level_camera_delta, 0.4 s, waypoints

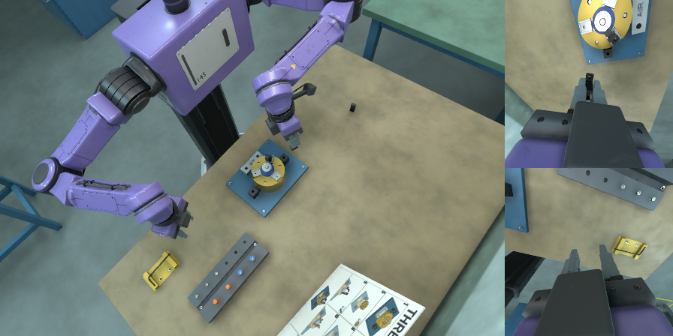R -305 766 195, 0 100 0, -25 0 -97, 40. L 4 728 416, 18 98 -9, -38 16 91, 14. Base. Camera 898, -14 90 42, 99 15 0

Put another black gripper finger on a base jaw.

R500500500500500500500 L397479456496511493493 B500500500
